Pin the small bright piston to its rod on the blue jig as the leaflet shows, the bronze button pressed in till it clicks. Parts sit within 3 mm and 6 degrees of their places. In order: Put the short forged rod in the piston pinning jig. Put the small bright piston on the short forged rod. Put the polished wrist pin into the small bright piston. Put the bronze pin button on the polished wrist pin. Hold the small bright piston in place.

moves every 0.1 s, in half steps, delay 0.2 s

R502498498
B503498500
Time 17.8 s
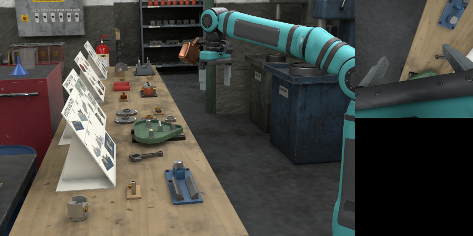C516 R530578623500600500423500436110

B511494500
B523488500
B535481500
B544476501
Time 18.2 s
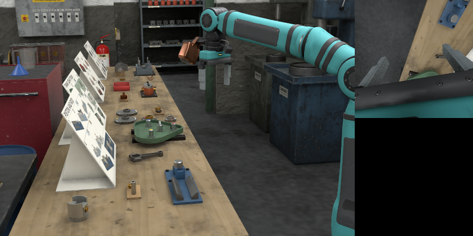C516 R529578627500600500423500436110

B551472501
B556470500
B558468500
B557469501
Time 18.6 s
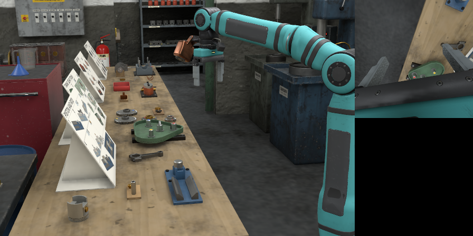C516 R525578650500600500423500436110

B553471501
B548474500
B540478500
B530484500
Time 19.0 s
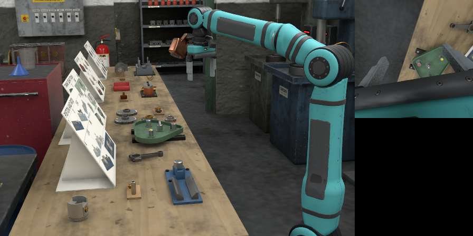C516 R520578673500600500423500436110

B518490500
hold
hold
hold
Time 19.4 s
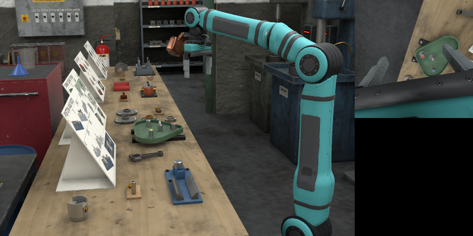C516 R518578685500600500423500436110

hold
hold
hold
hold
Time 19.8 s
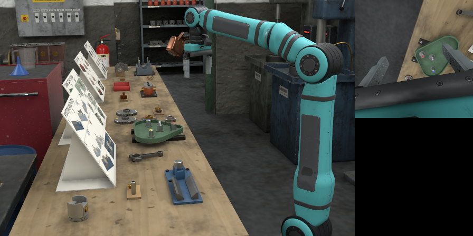C516 R518578685500600500423500436110

R493506493502494502500
R481516485503488504495
R462534468505476507500
R443550454508466511495
R421568437513454514500
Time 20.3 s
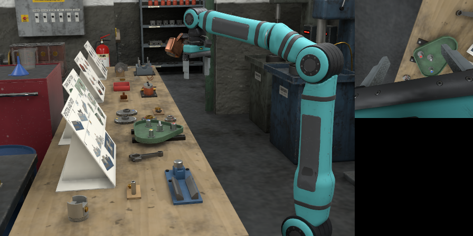C516 R516579683499600501426500433105

R405580426513444518495
R396588420512438522500
R393592416511436524494
R393592414509436525500
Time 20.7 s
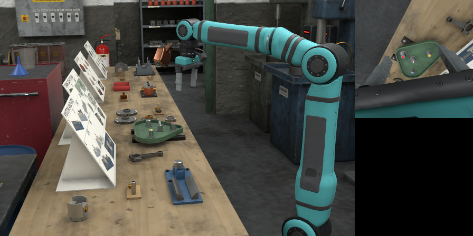C516 R503591674491599506446500416095

R392592412507436525496
R390592412505436526500
R390592410503436528500
R392592410499436529500
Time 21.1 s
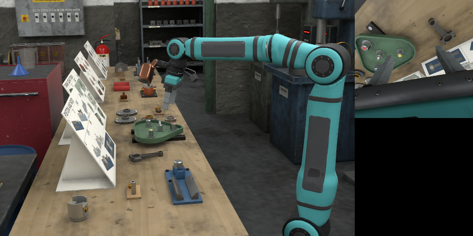C516 R485606660476597505479500402085

R394590410497436527500
R403582416495440525500
R415572426494448521497
R439554442495460517500
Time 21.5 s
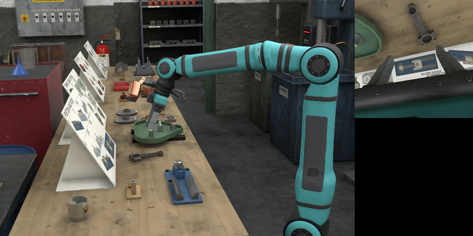C516 R467622646463593494515500401085

R458536461496474513500
R478518478497484507500
hold
hold
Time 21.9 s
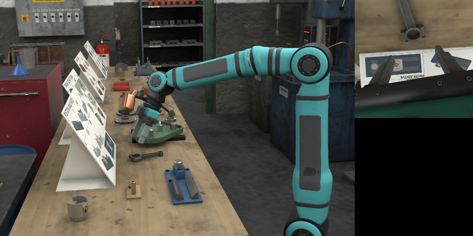C516 R456631637457589483537500407082

R502498500500500502500
hold
hold
hold
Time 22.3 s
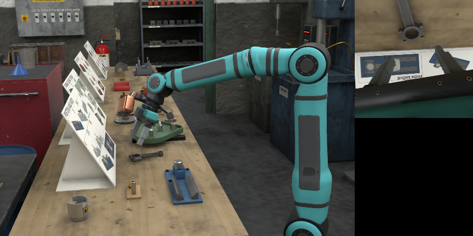C516 R455631636457588482539500408082

R502504500
R502514500
R504530499
R504544499
R504554499
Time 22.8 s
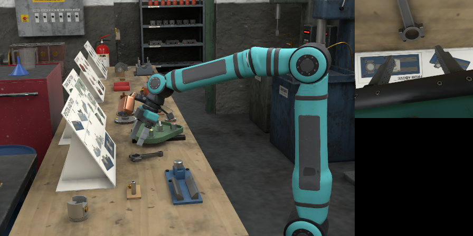C516 R455633636456588482538500408082

R504558497
R504556497
R504548499
R504536499
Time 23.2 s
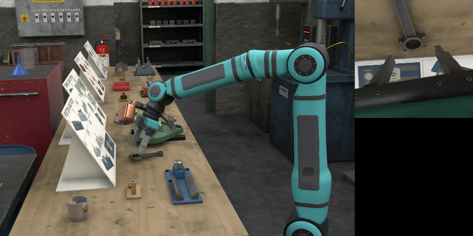C516 R456641636457588482538500408082

R502522500
R502512500
R502504500
R502500500498500500500
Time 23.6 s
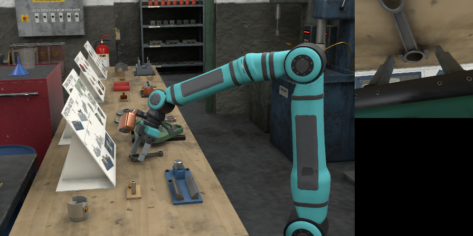C516 R456648636456588482538500408082

hold
hold
R502496500500500500500
hold
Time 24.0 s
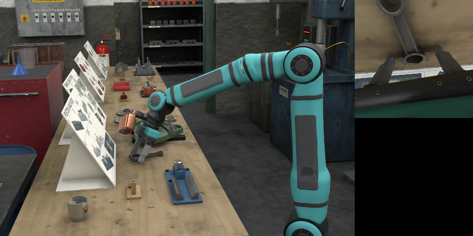C516 R456649636456588482538500408082

R504496499500500500460
R504498499500500500460
R502498500500500500460
R502498500500500500460
R502498500500500500490
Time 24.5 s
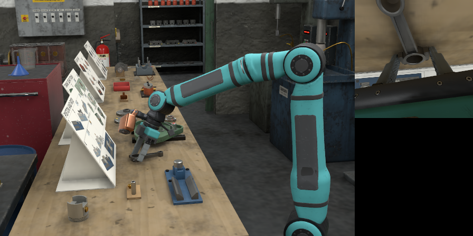C516 R456649636457588482538500408057

R502498500500500500490
R502498500500500500490
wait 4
R502490500
R502480500
R502462500
R504444499
R509430494500508500500
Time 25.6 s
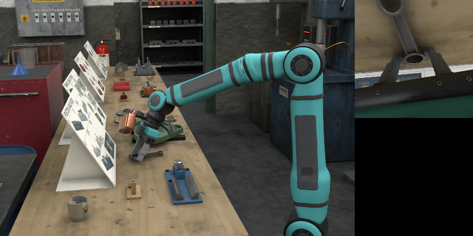C516 R456647636457588482538500408057

R514426487500516500500
R526434475500532500500
R536446463500548502500
R548462451502564502500
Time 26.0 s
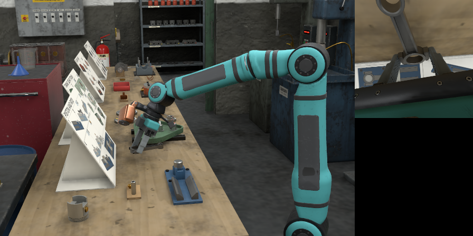C516 R457637635456588484533499406057

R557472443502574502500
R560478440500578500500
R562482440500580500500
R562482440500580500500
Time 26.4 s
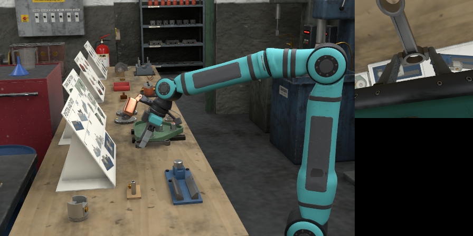C516 R463632628453588498504500400057

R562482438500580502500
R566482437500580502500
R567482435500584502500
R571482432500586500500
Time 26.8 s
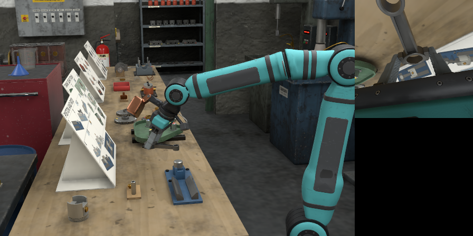C516 R474630617458588521455500411057

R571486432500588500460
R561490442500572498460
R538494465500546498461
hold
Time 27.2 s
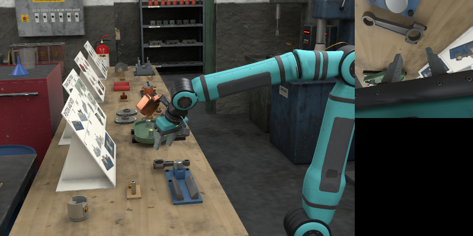C516 R484627607469588537422499437039

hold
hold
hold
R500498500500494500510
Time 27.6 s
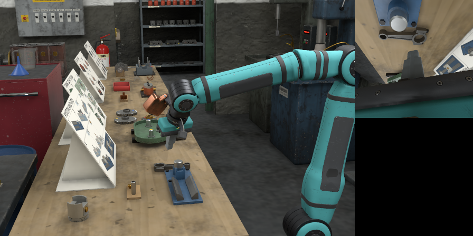C516 R488627603478588542411500454000

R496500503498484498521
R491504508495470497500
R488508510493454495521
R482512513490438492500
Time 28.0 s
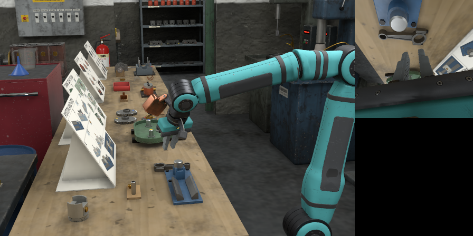C516 R487627603477588540414500449021

R480514514488426490522
R479516516490420488500
R479516516489416486515
R481516518491416485500
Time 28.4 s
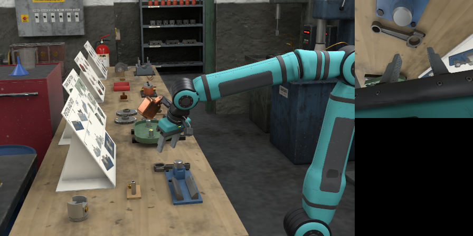C516 R484629605470592526436501423063

R481516518493416485504
R483512517496424487500
R486510515497432486500
R490508512498448490500
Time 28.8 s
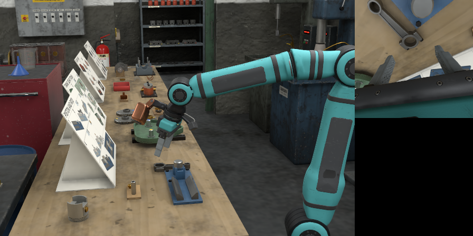C516 R481632608470595509473501404082

R495506507499464492500
hold
R500500502500492498500
hold
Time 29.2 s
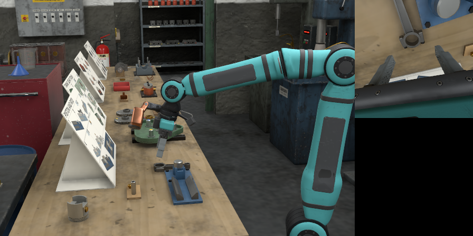C516 R479634610475597498507500400082

hold
hold
hold
hold
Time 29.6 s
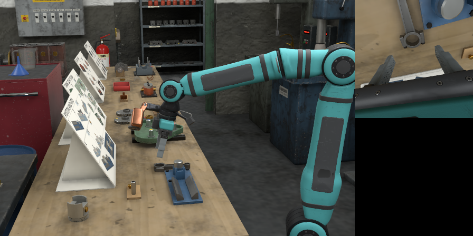C516 R479634611476597497509500400082

R504496499
hold
R506494499
hold
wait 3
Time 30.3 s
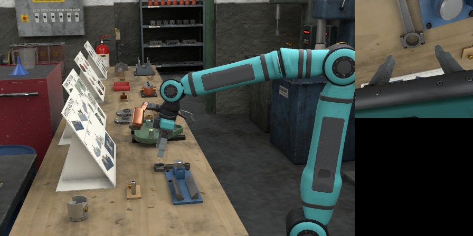C516 R479634611476597498509500400082

R502504500
R500512498
R500528498
R500542500502500500500
R502550500
R502554500
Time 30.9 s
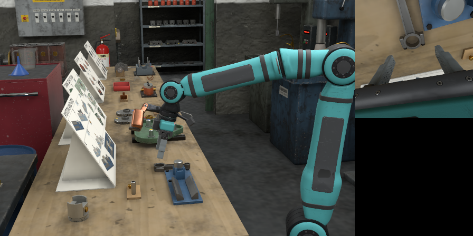C516 R479636610476597498509500400082

R502548500
R500542500
R502532500
R502520500
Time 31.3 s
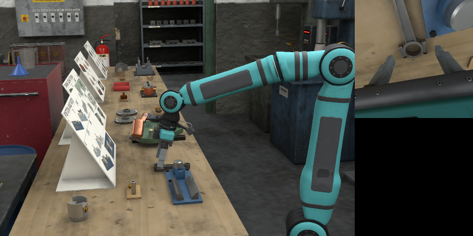C516 R479644610476597498509501400082

R502510500
hold
hold
hold
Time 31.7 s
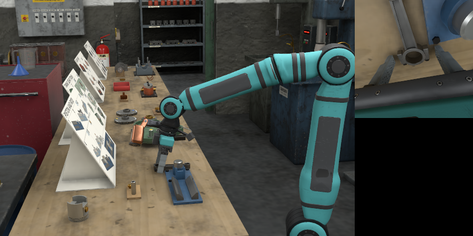C516 R479649611476597498509501400082

hold
R502498500500500500460
R502498500500500500460
R502498500500500500460
R504498499500500502460
